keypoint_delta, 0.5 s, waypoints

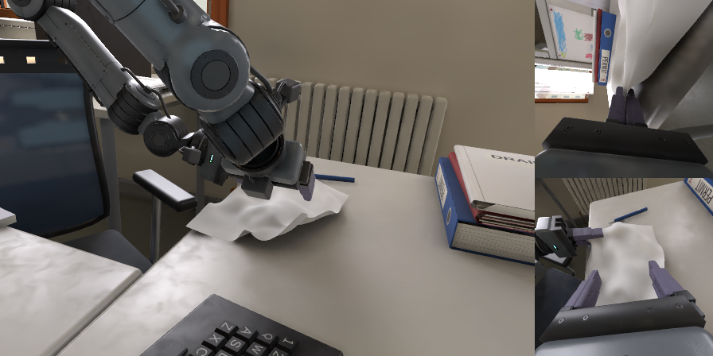R 32 226 561, 25 62 75, 95 0 -31, 84. L 20 272 720, 96 26 -15, -25 97 4, 6. Base. Camera 291, 3 36 93, 100 -7 0

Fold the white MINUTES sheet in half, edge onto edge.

R496486498517500494483500506 L502500505502494502498506502 B500500500
